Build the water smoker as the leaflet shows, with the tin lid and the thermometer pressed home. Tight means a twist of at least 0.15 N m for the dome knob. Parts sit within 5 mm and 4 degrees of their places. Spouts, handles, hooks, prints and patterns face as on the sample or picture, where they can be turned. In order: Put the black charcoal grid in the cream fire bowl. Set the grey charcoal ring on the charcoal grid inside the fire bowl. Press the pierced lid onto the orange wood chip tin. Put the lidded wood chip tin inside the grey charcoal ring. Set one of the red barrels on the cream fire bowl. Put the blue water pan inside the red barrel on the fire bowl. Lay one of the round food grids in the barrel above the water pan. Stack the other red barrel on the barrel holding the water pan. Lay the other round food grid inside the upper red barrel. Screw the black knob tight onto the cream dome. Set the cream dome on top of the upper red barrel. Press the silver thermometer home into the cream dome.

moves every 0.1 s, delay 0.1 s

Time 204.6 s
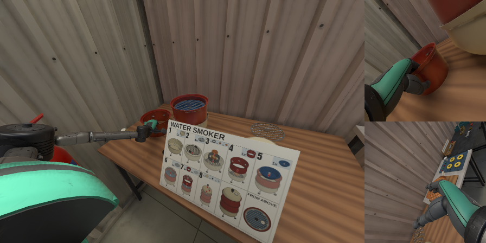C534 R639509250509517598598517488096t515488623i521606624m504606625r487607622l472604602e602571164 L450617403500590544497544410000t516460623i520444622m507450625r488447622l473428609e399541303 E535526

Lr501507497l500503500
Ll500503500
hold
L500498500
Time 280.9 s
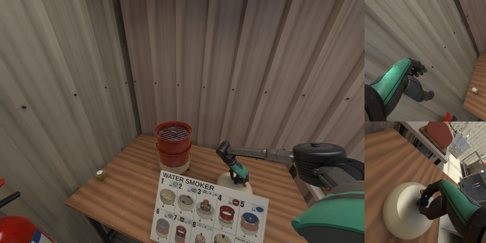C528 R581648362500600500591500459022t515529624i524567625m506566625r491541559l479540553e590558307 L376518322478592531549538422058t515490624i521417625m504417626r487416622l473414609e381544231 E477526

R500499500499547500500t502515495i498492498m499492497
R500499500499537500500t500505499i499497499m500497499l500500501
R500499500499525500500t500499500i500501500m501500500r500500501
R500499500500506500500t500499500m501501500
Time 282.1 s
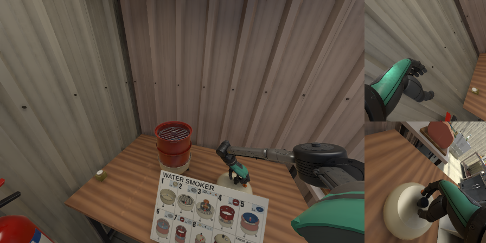C528 R581648362500600499597500477040t515519624i524574625m507575625r490541561l479539556e593557306 L376518322479592531549538421058t515490624i521417625m504417626r487416622l473414609e381544231 E477526

R500500499500452500500r500500502l500500502
R500500500501452500500r500500502
R500500500501451501500l500500502
R501500499501451501500
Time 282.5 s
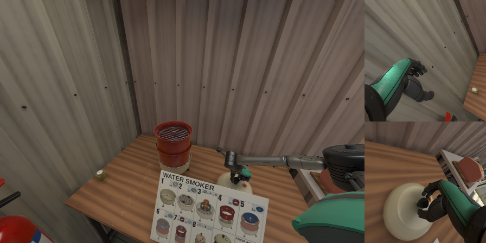C528 R580648361501600499588500548040t515519624i524574625m507575625r490541565l479539559e604551297 L376518322479592532549538421058t515490624i521417625m504417626r487416622l473414609e381544231 E477526

R501500499501452500500t500502500i499498500m500497500r500499501
R501499500500452500500t500504500i499499500m500498500r500499500
R501499501500453501500t501513498i499494499m499494498r500500498l501501498
R501499501501462501500t500502500i500499500m500499500r501500500l501500500
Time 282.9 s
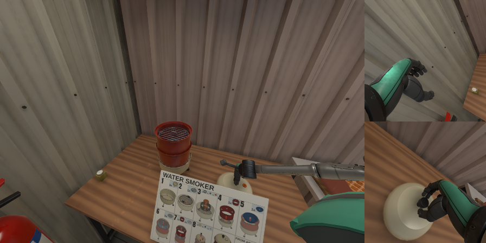C528 R580648361501600498533501594037t515521624i523573625m507573625r490540566l478539560e613546287 L376518322479592532549538421058t515490624i521417625m504417626r487416622l473414609e381544231 E477526

R501499501501474501500t501509499i500495500m500494499r500500499l500500498
R502499501500487501500t499495501i501502501m500502501r500500501l500500501
R502500502500496501500t499494501
Rt498492501r500500501
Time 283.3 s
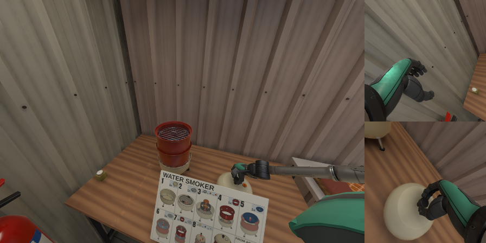C528 R580648360501600499491501600027t516527624i523569625m506569625r490540565l479539559e616544283 L376518322479592532549538422058t515490624i521417625m504417626r487416622l473414609e381544231 E477526

R500500500t499497500i500501500
R500500500500502500500t500504500i500497500m500497500
R501500500500508500500t500507500i500495500m500495500
R501500500500516500500i500495500
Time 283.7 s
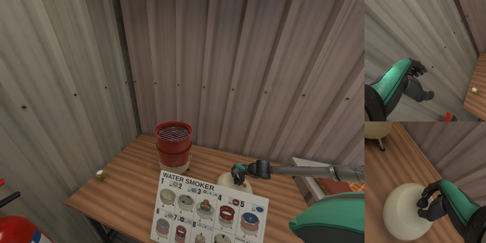C528 R580648361500600499492501600036t515521624i524571625m506572625r490540566l479539560e616544283 L376518322479592531549538421058t515490624i521417625m504417626r487416622l473414609e381544231 E477526

R500500500500530500500t500505500i500495500m500495500
R499500500500543500500t501506498i499498499m500498499l500500499
R499500500500548499500t502516495i499493498m500494497r500500497l500500497e484510523
R499500501499549499500t504525491i498489496m500491495
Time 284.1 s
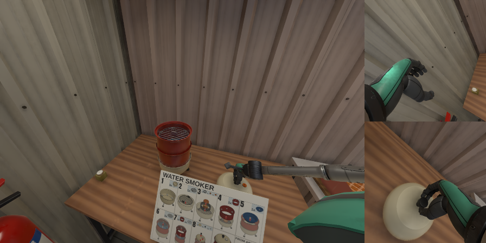C528 R580648361500600499533501594025t514526625i524566626m506566625r490540566l479539560e614546286 L376517322478592532549538422058t515490624i521417625m504417626r487416622l473414609e381544231 E477526

R500499501499549499500t504525491i498488496m500490496r500500497l501501497
R500499500499550500500i498487496r500500497l501501498
R499499500499550500500t504525491i498486496m499488496l501501498
R499499500499549499500r500500497l500500498e471511525
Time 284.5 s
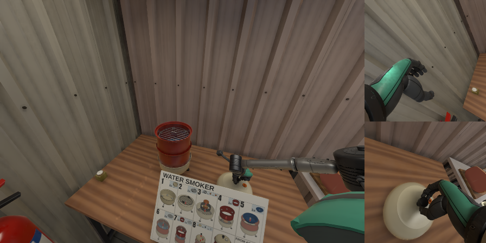C528 R581649361500600499588500548022t514529624i524566625m506566624r490540562l479540556e605552297 L376518322479592531549538421058t515490624i521417625m504417626r487416622l473414609e381545231 E477526

R499499500499549499500r500500497l500500498
R499499500499549500500t504523492i498487496m500490496l500500498
R500499500499549500500t504521494i498488497m500491497r500501497l500501498
R500499500499549500500t504519494i498489497m500492497l500501498
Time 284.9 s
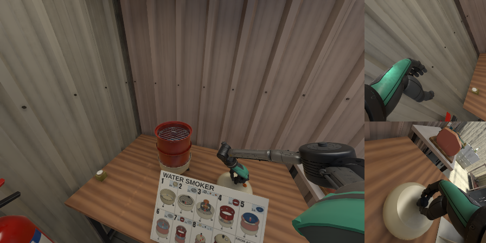C528 R581648361501600500597499477022t514529624i524566625m506565625r490540559l479540553e593556306 L376518322478592531549538422058t515490624i521417625m504417626r487416622l473414609e381544231 E477526

R500499500499548500500t504517495i498490497m500493497
R500499500499546500500t503513497i498493498m500495498
R500499500500538500500t501504499i500497499m500498499
R500499500500525500500t499500500i501500500m500501500r500500501l500500501
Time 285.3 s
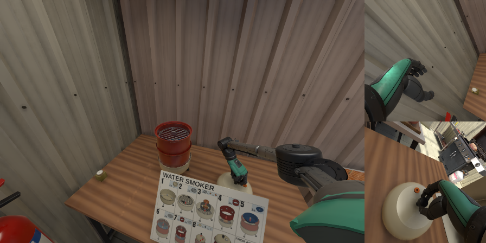C528 R581648362501600499557499418023t514528624i524566625m506565625r490541557l478541551e581562311 L376518322478592531549538421058t515490624i521417625m504417626r487416622l473414609e381544231 E477526

R501499500500506500500t499499500i500501500m500501500
R501499500500488500500t500499500i500502500m500502500
R501499500501470500500t500498500i499503500m500502500
R501500500501457500500t500494500i500505500m500506500r500500501l500499501
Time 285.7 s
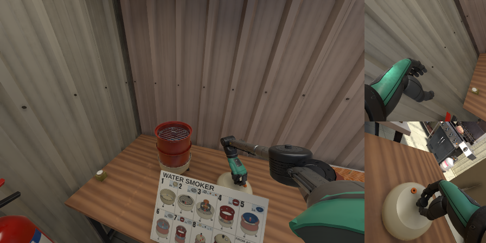C528 R581648362501600499546499411027t514526624i525568625m506567625r491541558l478541552e579563311 L376518322479592532549538421058t515490624i521417625m504417626r487416622l473414609e381544231 E477526

R500500499501452500500t501493500i500506500m500507500r500500502l500500502
R500500499501451500500i500504500m500505500r500499506l501498505
R501499500500451500500t501498500i499502500
R500499500500452500500l500500503
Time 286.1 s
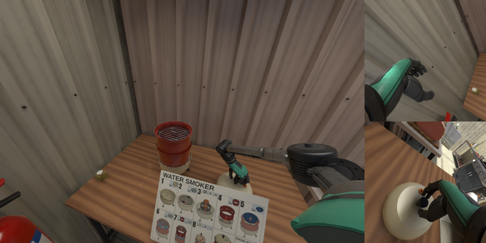C528 R581648362501600499592499460039t514520624i525574625m506574625r491541560l478540555e590558307 L376518322479592531549538421058t515490624i521417625m504417626r487416622l473414609e381544231 E477526

R500500499501452500500r500500502l500500502
R500500499501452501500r499500502l500500502
R500500500500452501500
R500500500500452500500
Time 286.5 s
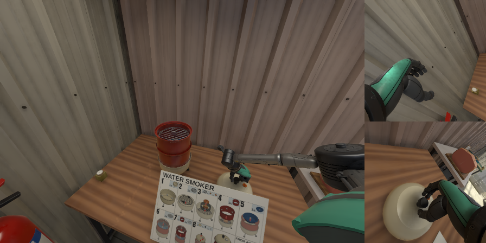C528 R581648362501600499595500532040t515519624i524574625m506574625r490540565l479539559e602553300 L376518322479592531549538421058t515490624i521417625m504417626r487416622l473414609e381544231 E477526

R500500500501452500500r500500501
R501500500501452501500t500502500i500498500m500498500
R501500500501451501500t501507500i500497500r500501500
R501500500500453501500t500502500i500498500
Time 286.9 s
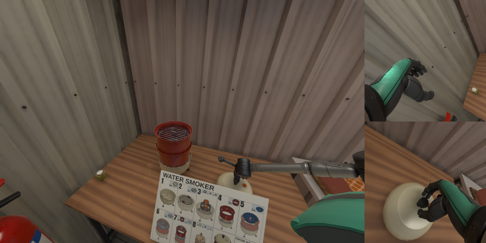C528 R580648361501600499550501587039t515520624i524574625m506574625r490540566l479539559e612547289 L376518322479592532549538421058t515490624i521417625m504417626r487416622l473414609e381544231 E477526

R501499500500462501500t500507499i500496499m500497499r500500499
R502499501501474501500t500498500i501500500m500500501r500500501
R502499501501487501500i500501500
R501500501500496500500m500501501
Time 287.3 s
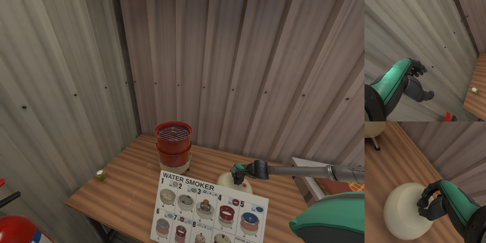C528 R580648361501600499494501600030t515525624i524570625m506571625r490540566l479539559e616544283 L376518322479592532549538421058t515490624i521417625m504417626r487416622l473414609e381544231 E477526

hold
hold
R500500499500508500500t500502500i500498500m500496499
R499500499500517500500t500505500i500496500m500494499
